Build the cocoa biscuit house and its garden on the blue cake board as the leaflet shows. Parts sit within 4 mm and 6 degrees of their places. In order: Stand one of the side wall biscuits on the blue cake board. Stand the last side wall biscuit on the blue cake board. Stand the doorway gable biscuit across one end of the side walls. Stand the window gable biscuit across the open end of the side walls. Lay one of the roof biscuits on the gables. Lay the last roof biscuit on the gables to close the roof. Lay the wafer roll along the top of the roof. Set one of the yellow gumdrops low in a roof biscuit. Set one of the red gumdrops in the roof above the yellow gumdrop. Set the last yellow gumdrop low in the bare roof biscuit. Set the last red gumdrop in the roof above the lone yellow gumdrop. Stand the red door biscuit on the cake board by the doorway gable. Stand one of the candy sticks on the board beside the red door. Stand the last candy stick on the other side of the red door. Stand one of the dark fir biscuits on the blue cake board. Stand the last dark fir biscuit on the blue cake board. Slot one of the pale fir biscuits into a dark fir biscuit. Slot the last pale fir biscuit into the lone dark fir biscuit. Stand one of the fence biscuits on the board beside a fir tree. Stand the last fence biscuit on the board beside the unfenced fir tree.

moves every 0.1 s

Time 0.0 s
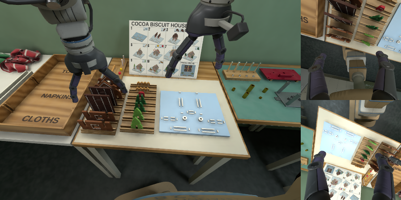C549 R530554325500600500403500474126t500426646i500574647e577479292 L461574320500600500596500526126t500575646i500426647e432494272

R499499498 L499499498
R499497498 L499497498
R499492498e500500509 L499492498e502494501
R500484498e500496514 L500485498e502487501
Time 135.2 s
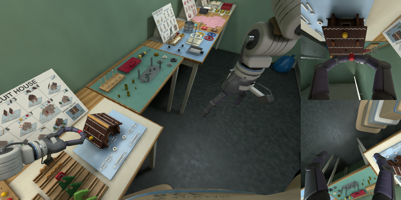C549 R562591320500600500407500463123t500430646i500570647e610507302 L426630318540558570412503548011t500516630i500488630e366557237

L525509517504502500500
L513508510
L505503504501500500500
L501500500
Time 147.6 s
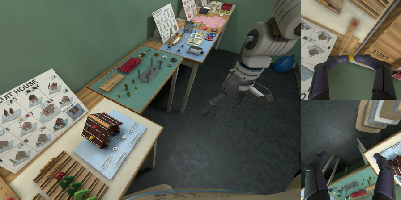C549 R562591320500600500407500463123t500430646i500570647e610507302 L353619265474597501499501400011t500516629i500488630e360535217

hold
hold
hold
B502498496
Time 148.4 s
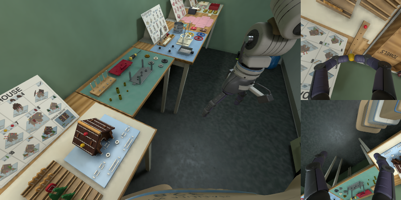C549 R563591321500600500407500463123t500430646i500570647e612508304 L354619266474597500499500400011t500516629i500488630e361534220

B530470434
B532468429
B531469431
L500498496500500500500 B529471435
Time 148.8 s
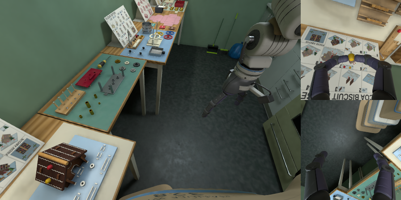C549 R562591320500600500407500463123t500430646i500570647e613507301 L353619265474597500499500400011t500516629i500488630e361534222

B525475444
B518482460
B511490476
hold
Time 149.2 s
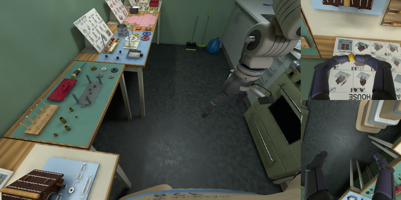C549 R562591319500600500407500463123t500430646i500570647e610507300 L353618264474597499499499400011t500516629i500488630e359534215

hold
L499500498
hold
hold
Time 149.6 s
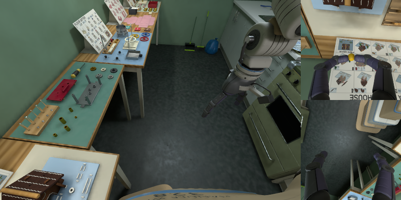C549 R562590321500600500407500463123t500430646i500570647e611507303 L353619265474597500499500400011t500516629i500488630e360535218

hold
hold
hold
hold
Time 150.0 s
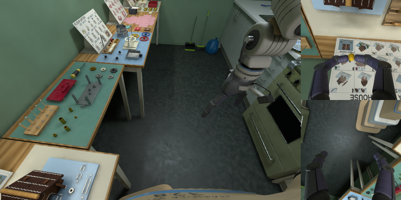C549 R562591320500600500407500463123t500430646i500570647e610507302 L353619265474597500499499400011t500516629i500488630e360534217

hold
L510503503499502500500
L520507508497506499500
L527508512493515498500e505491533
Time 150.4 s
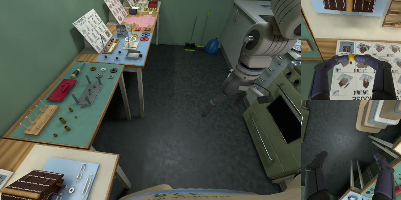C549 R562591321500600500407500463123t500430646i500570647e610507302 L357621267475597499495498400011t500516629i500488630e360534222

L529507515489523496500
L529504516486528495500e513489547
L529503517485530493500e516490547
L527501517486531492500e518491543
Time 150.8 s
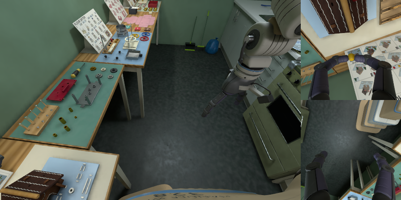C549 R562591320500600500407500463123t500430646i500570647e610507302 L369624273479597489458481411011t500516629i500488630e365530239

L527502517486531491500
L527504515487531490500
L528507515487531489500
L526511513488530488500
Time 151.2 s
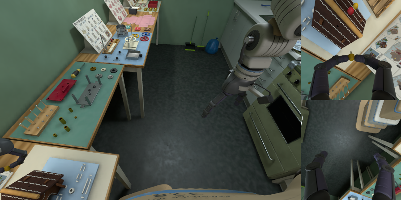C549 R562591320500600500407500463123t500430646i500570647e610507302 L378625279485597479425475439011t500516629i500488630e373529255

L526514511488531487500
L524517508489531486500
L523520506490529486500
L521523503492526487500
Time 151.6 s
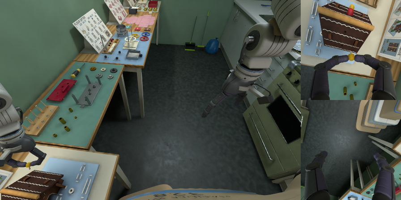C549 R562591320500600500407500463123t500430646i500570647e610507302 L390634284492594466402487488011t500516629i500488630e383535267

L519525499493523488500
L513522494496515492500
L507517491499507496500
L502509493
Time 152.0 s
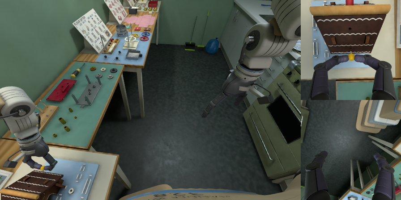C549 R562591320500600500407500463123t500430646i500570647e610507301 L396642283495592461401499511011t500516629i500488630e388542271

hold
L500499498500500500500
hold
hold
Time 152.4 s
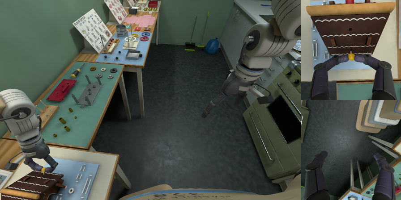C549 R562591320500600500407500463123t500430646i500570647e610507302 L397644282495592461401500512011t500516629i500488630e388543271

L500499498502501501500
L500499498503501502500
L500500497504501503500
L500500497504501503500
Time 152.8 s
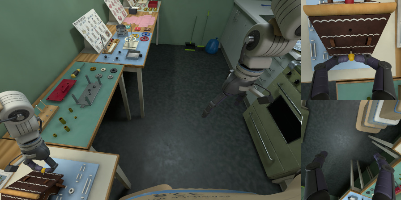C549 R562591320500600500407500463123t500430646i500570647e610507302 L396644282492593464401497513011t500516629i500488630e387542270

L500501497
L500501497
L500501496
L500501496
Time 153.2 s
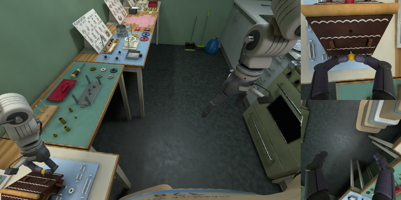C549 R562591320500600500407500463123t500430646i500570647e610507302 L396645281491594466401495514011t500516629i500488630e386542270

L500502496
L500502496
L499502496
L499502495
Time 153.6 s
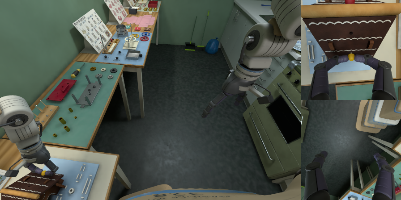C549 R562591320500600500407500463123t500430646i500570647e610507302 L396647280491594466401495514011t500516629i500488630e385543269

L499502495
L500502495
L500501496
L500499499
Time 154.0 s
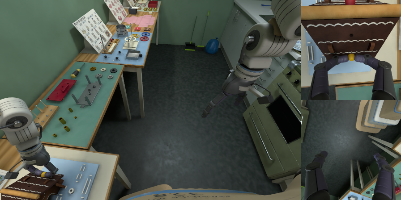C549 R562591320500600500407500463123t500430646i500570647e610507302 L396648279491594467401495514011t500516629i500488630e384544269

hold
hold
hold
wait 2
Lt500497499
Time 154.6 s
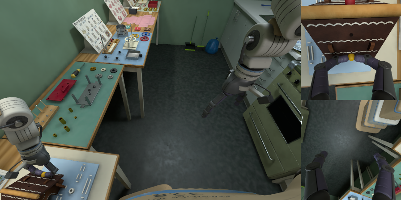C549 R562591320500600500407500463123t500430646i500570647e610507302 L396648279491594466401495514011t500516629i500488630e385544269

Lt500499500i500502499
Lt500501500i500499500
Lt500503500i500497500
Lt500504500i500495500
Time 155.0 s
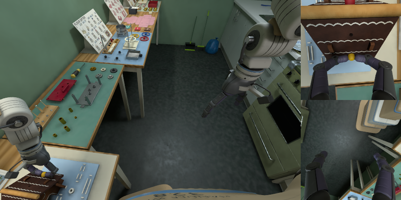C549 R562591320500600500407500463123t500430646i500570647e610507302 L396648279491594466401495514015t500518630i500486630e385544269

Lt500507500i500491500
Lt500503500
Li500494501
Li500496501
hold
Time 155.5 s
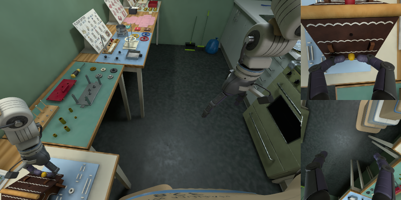C549 R562591320500600500407500463123t500430646i500570647e610507302 L396648279491594466401495514027t500522630i500479630e385544269

Li500497501
L500495502
L500491507
L495491509i500500501
L489495507i500502500
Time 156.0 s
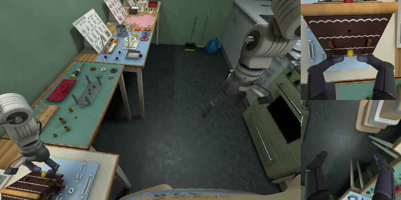C549 R562591320500600500407500463123t500430646i500570647e610507302 L396646281491594467401495514029t500522630i500476631e385542270

L487498503
L488500499
L493501496
L497501494
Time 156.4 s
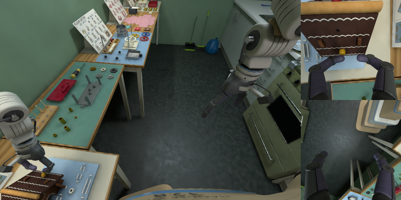C549 R562591320500600500407500463123t500430646i500570647e610507302 L391645282491594466401495514027t500522630i500478631e385542269

hold
L499499496
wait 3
Li500499501
Li500499502
L500499498
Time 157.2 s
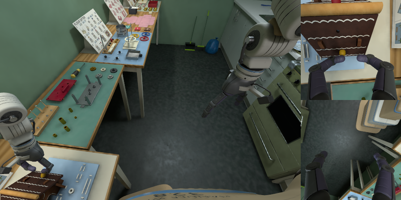C549 R562591320500600500407500463123t500430646i500570647e610507302 L390645282491594466401495514026t500522630i500479630e384542268

L501493504
L502485510
L502470512502500499500
L501458510504500499500i500500499
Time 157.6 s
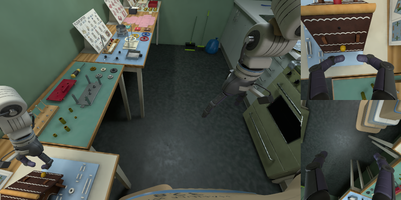C549 R562591320500600500407500463123t500430646i500570647e610507302 L391641285491594467401495514027t500522630i500478632e385538269

L501454505506500499500
L501456502506500498500
L500464502e496472491
L500475502501500499500e505476499
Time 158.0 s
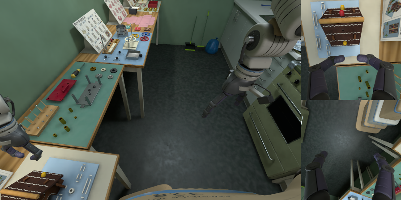C549 R562591320500600500407500463123t500430646i500570647e610507302 L391622288493597475401496513027t500522630i500478631e380526263

L501486502
L501494500
hold
hold
hold
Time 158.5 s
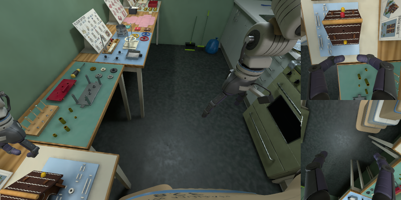C549 R562591320500600500407500463123t500430646i500570647e610507302 L391618288493597475401497513027t500522630i500478631e381522263

hold
hold
L499499498
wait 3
B500500503
